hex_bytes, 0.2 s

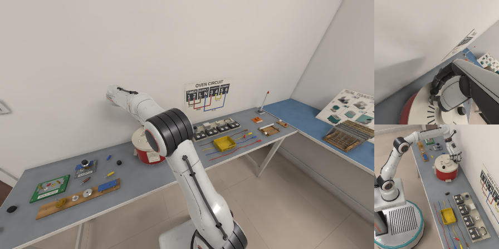R -244 506 650, 1 100 -1, 69 0 72, 28, tips 20 41 177, 34 92 178, 9 91 178, -14 60 81, -31 59 73. Camera 682, 0 61 79, 100 0 0

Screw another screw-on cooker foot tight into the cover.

7FA8027FF7FE7F848DC0B8008008008008008008008008008017E584880A7EC839
